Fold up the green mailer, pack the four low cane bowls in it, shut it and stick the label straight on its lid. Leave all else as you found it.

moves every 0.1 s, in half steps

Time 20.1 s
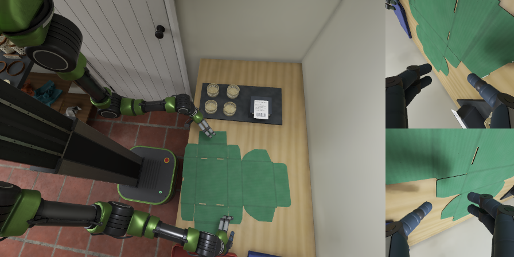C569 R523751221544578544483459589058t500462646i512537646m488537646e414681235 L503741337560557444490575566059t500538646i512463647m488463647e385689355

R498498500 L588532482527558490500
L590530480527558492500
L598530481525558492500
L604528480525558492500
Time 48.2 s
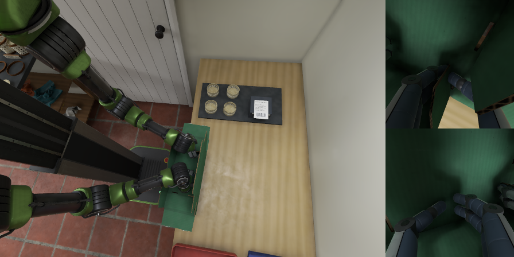C569 R474763278514594532512466593011t500486644i512514646m488514646e389688250 L480764312520594472494530595000t500504643i512491647m488491647e398689352

Lt500490496i500513495m500512495
hold
hold
R491494481512500500500 Lt500484491i500518491m500518491
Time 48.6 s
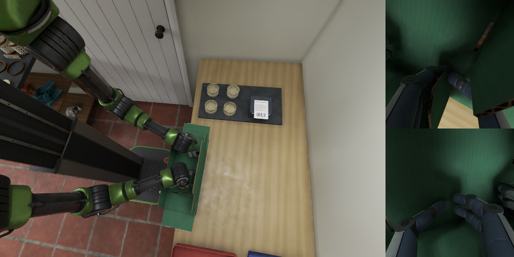C569 R474763278514593532512466593012t500486645i512514646m488514646e389688250 L480764312520594471494530595000t500504643i512490647m488490647e398689352

R488460463524500498500 Lt500479488i500522489m500522489
R490436435534500495500 Lt500479488i500523489
R493426416540498494500t500482502
R497422405539498492500t500512498
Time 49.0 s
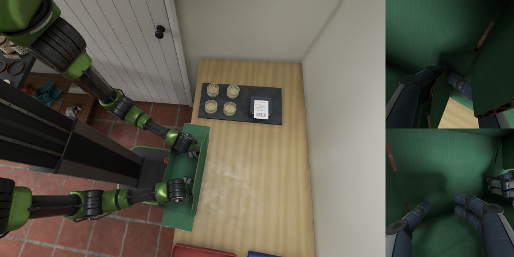C569 R473753268516586549510449585039t500458650i512514646m488514646e381689246 L480764312519594471493530595000t500503642i512490646m488491647e397689352

R499424401540498494500t500523496
R499426401538500494500t500523495
R501428401538500494500
R501428401537500492500
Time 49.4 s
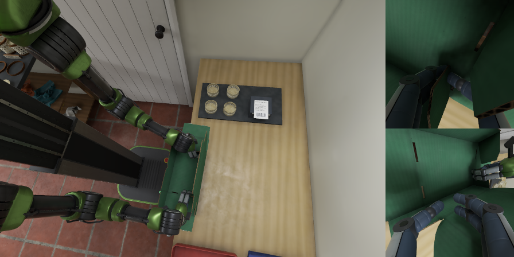C569 R472740252519572567508431572015t500483646i512514646m488514646e379689245 L480764312519594471493530595000t500503642i512490646m488491647e397689352

R505432404535498492500
R523450426525498494500t500501500
R547470450
R564486470
